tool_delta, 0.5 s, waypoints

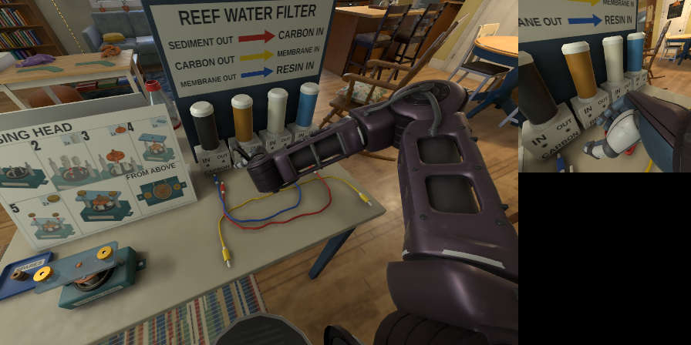R -44 376 409, -61 68 41, 58 2 82, 27, tips 18 7 105, 18 47 105, 4 47 101, -8 31 50, -18 32 46. Base. Camera 500, 0 72 69, 100 0 0

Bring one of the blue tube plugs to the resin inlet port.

R500496512499497502494t500500500i500497499m501491496r500500500l500500500
